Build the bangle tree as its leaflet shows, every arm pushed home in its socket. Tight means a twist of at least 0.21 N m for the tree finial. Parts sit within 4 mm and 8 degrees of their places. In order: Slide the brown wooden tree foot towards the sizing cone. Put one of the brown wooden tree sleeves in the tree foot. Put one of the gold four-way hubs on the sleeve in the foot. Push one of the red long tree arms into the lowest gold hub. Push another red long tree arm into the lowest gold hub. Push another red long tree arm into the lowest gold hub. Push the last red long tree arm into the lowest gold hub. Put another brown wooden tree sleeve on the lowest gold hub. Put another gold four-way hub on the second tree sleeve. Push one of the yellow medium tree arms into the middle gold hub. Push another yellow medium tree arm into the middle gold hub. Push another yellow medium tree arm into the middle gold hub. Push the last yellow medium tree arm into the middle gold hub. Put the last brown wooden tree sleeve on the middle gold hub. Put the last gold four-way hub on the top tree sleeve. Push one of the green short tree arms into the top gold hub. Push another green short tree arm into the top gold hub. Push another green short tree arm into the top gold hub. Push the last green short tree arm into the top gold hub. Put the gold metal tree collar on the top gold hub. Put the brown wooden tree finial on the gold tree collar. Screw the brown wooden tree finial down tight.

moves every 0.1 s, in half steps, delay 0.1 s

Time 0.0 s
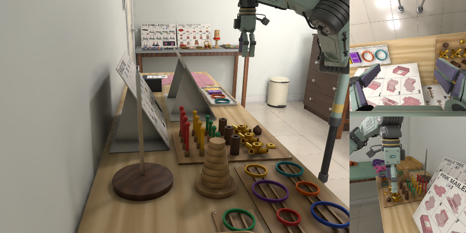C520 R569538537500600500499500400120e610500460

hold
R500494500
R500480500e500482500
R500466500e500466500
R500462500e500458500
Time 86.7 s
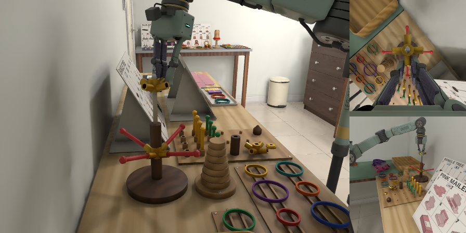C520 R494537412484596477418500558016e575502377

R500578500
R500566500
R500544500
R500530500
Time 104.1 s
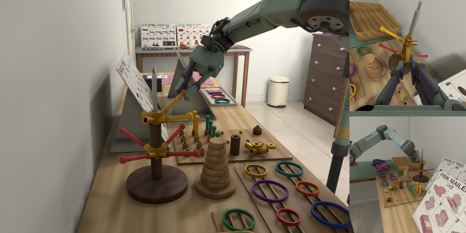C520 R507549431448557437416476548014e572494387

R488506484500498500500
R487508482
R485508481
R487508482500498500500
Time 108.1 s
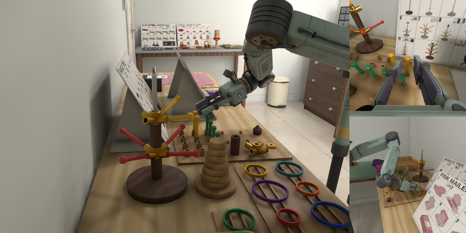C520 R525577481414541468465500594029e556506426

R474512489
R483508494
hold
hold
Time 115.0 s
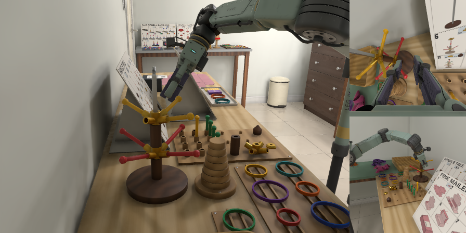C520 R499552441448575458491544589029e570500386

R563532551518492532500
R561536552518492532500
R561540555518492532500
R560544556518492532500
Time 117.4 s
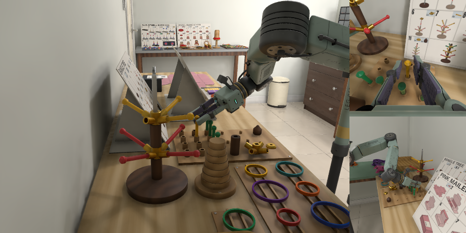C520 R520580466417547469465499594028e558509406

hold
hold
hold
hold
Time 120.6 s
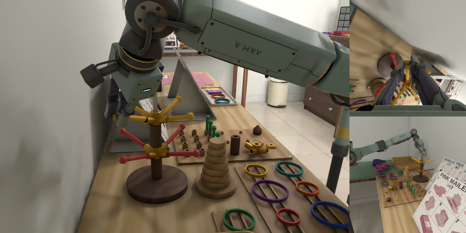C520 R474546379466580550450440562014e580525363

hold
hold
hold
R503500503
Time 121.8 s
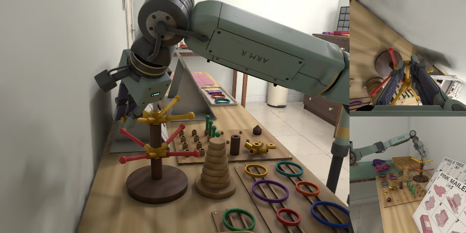C520 R477549384465580549449440561014e584528359

hold
hold
hold
R501502501499502499514
hold
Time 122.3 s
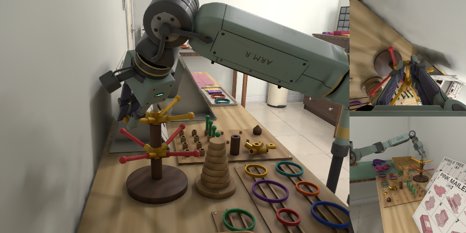C520 R478549385464579549448439560014e586529357

R500500503
R500498500500500500500
hold
R500500500
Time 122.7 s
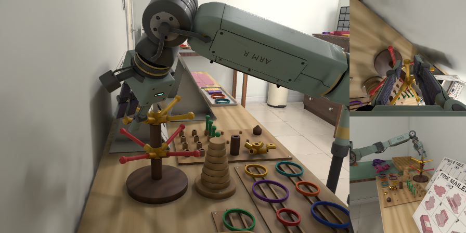C520 R478550386465580549448440561028e585529358

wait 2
R507484490
R519468482500500500514
R547454484496498501500e534490475
R572454496492496500500e558486460
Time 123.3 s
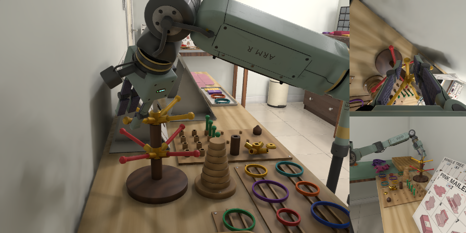C520 R480547384465580549448440561029e587528357

R593462515486494499500e578484452
R602474531482492498500e584480455
R604494545479492498500e579484462
R598506554478492496500e568478473
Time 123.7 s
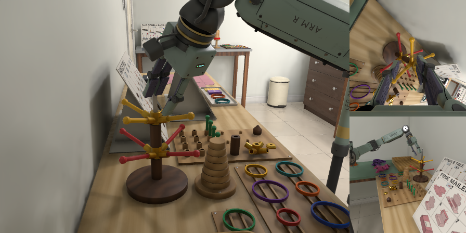C520 R494539385463583541446444563043e601525348

R591520563475490496500e555472482
R585532572473490497500
R573542574473490497500
R567550579475490496500
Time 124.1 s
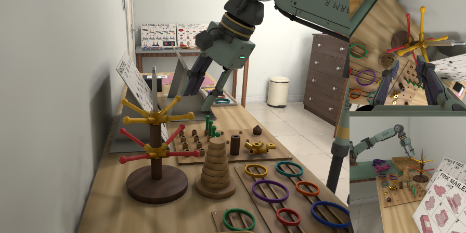C520 R514541396461589524441456568043e613520344

R558554577475488496500
R552558580475490496500
R552562583473490497500e443454536
R552562583473490497500
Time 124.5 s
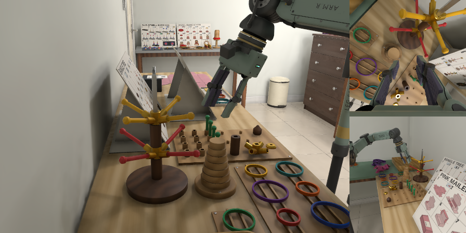C520 R527552412461592503435470570042e611510347

R550560579475488499500e408474557
R550560579475488499500e391492570
R552560583473490497500e380492591
R549560583473490497500
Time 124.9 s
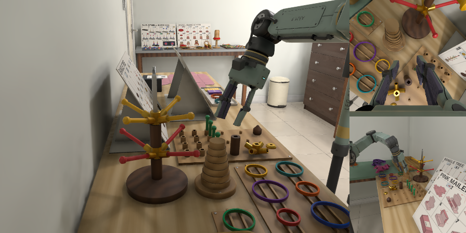C520 R539566430462591480428485568043e593504358

R545558576476490498500
R537556561480490499500
R523546536487494498500
R507530513493496498500
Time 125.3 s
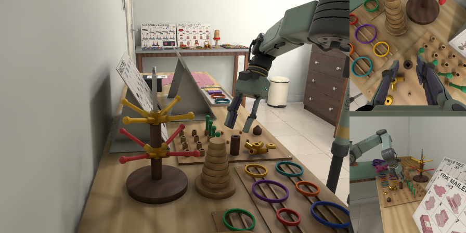C520 R547576444465586464424497565043e571502382

R500514500
hold
hold
hold
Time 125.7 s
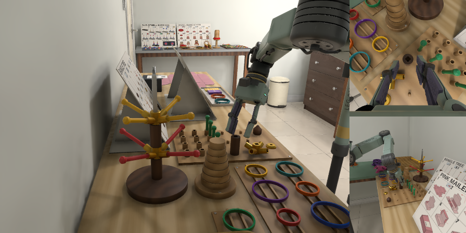C520 R549582447466584458423500563043e568503386

R495510494
R491522490503500500500
R489530485
R489532485
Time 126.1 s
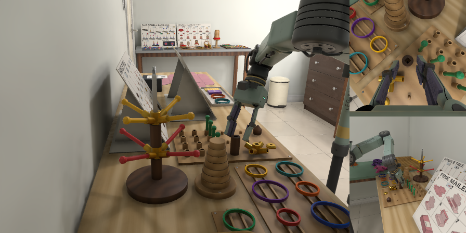C520 R548585446467585459422500563042e568505385

R489528488
R491520490
R495510494
R499504499
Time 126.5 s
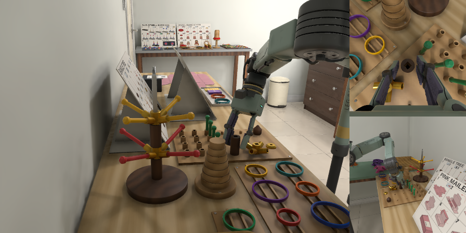C520 R546590443467585459423500563043e568507383

hold
R500500500500500500460
R500500500500500500460
R500500500500500500460
R500500500500500500463
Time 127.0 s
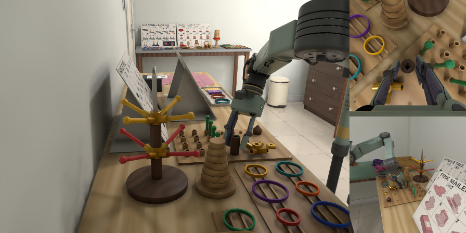C520 R545590443466585459423500563037e568508383

hold
hold
hold
hold
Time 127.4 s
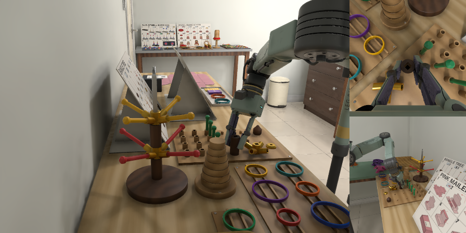C520 R545590443466585460423500563027e568508383

R500482500
R499460499
R486438488
R470424473
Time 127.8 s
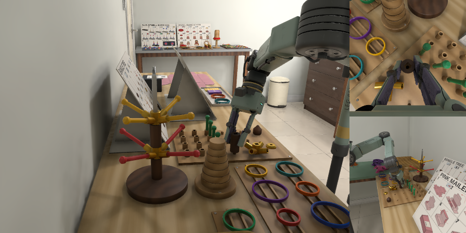C520 R545587443466585460423499563027e569506382

R452420460500496500500
R443422452
R438426451
R437424452497498500500
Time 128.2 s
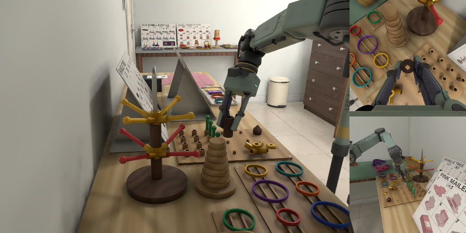C520 R537571436467585460422499562027e578498375

R437424455499496501500
R435424456e517490489
R435422456499498501500e503514486
R435422456499496501500e499514493
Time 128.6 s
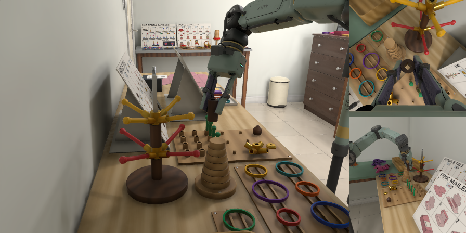C520 R524555427468585459420500561027e584494372

R437424458e500496503
R438424459499498501500
R438422462499498501500
R437424461
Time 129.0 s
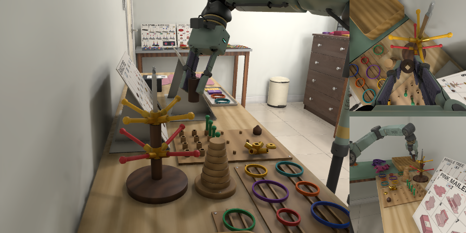C520 R511539418469585458419500559027e584494372

R435422459499498501500
R438424462499498501500
R441428465499496501500
R446440468
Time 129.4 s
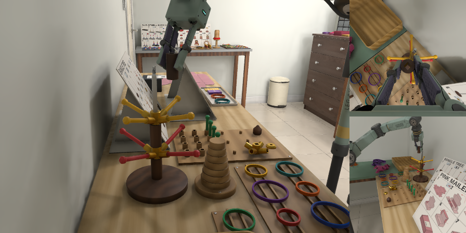C520 R499525411470585458418500558027e582490377

R461466476
R478488485
R489502494
hold
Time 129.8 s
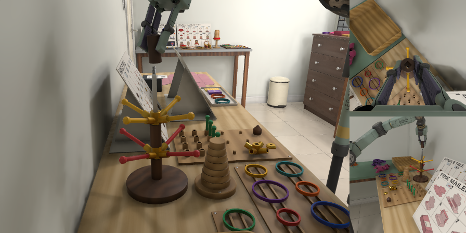C520 R489515405471585457417500556027e579488382

R500500500
hold
hold
hold
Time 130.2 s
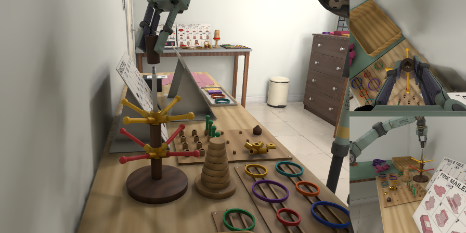C520 R489515404470585457418500557027e579488382

R501506501494498505500
R501510501490498509500
R501516501491498508500
R499522501
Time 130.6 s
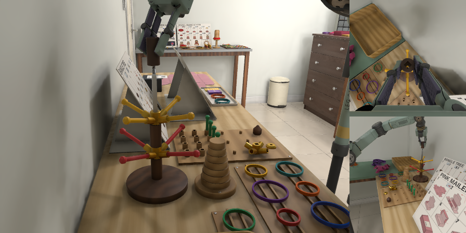C520 R489516405468582453417499556027e580488382

R499526501
R500528500
R501530499
R500536500
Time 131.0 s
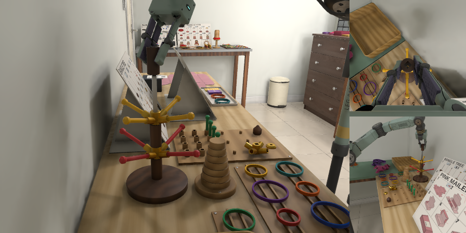C520 R489521405467581452417499555027e580489380

R499556501
R500572500
R499576499
R500568500
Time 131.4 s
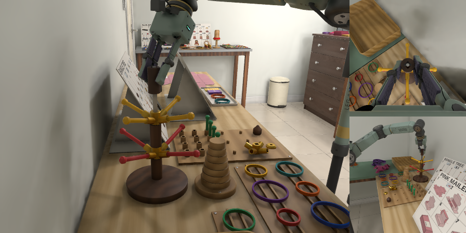C520 R489532405467581452417499555027e579493378

R500548500
R500532500
R500514500
hold
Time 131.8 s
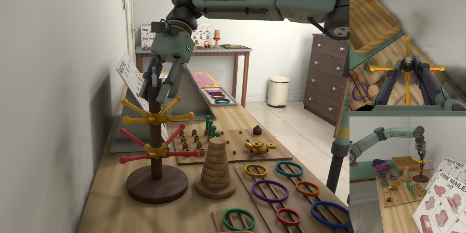C520 R489543405467581452417499556027e578498375

hold
R500504500500500500515
hold
hold
hold
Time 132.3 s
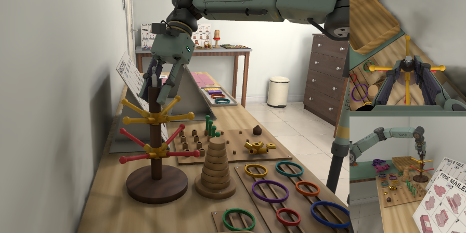C520 R489543405467581452417499556033e578498375

R500498500
hold
hold
hold
R507482510
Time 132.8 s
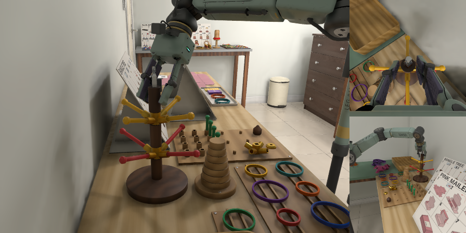C520 R489543405467581452417499556042e578498375

R516466523500500500486
R534454540501502499500e504482510
R553460549503502497500
R573492553507502493500
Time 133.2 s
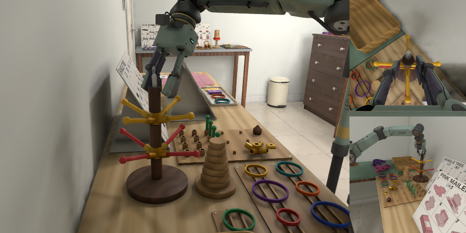C520 R493538409467581452417499556037e579495377

R588524555509502492500
R594546552510502491500
R597552552510504491500
R594556549512504489500
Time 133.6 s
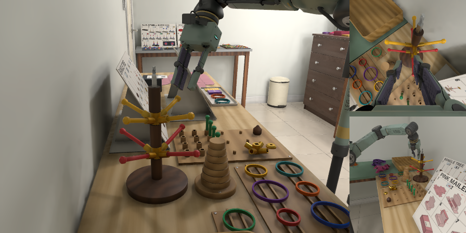C520 R509540420469585457418499558028e582495374

R594560552512504489500
R591562552510502491500
R591562552510502491500e489528494
R590566551510502491500e485532495
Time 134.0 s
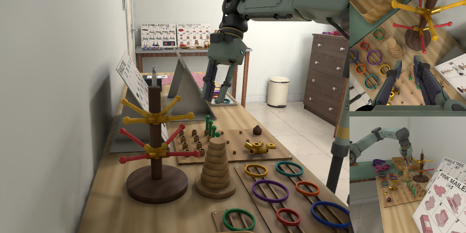C520 R528551430473589464420500560028e583498370

R587568550510502491500e482532501
R587572550510502491500e480530505
R586570549509504492500e475530512
R583570549509504492500
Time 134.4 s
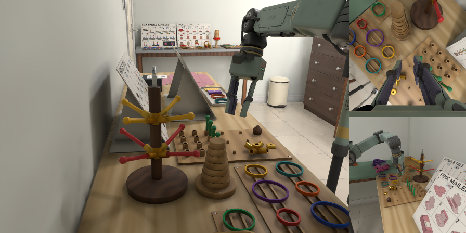C520 R544563439477592470421500561028e579504370

R583574549509502492500
R577572546509502492500
R569568540507502493500
R542550522
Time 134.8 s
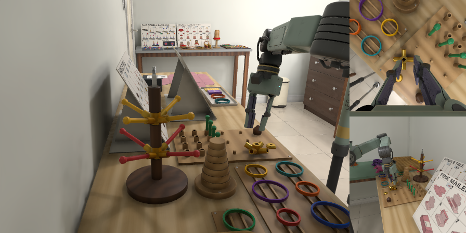C520 R563580450481595476422500563028e572510375

R519536509504500499500
R503518500
R500506500501500499500
hold
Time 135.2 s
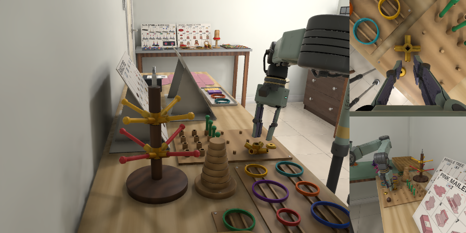C520 R569588453482596479423500563028e569514378

hold
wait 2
R499500499
hold
hold
